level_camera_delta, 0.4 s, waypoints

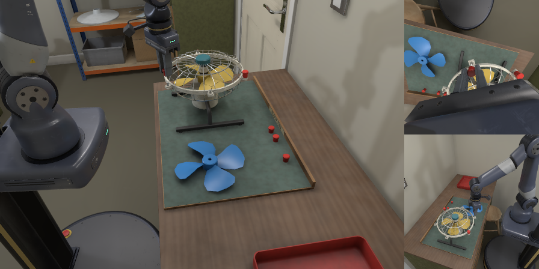R -128 428 825, 0 100 0, -62 0 78, 18. Base. Camera 1465, -3 64 77, 100 4 0

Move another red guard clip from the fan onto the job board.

R640503432500501500482 B500500500
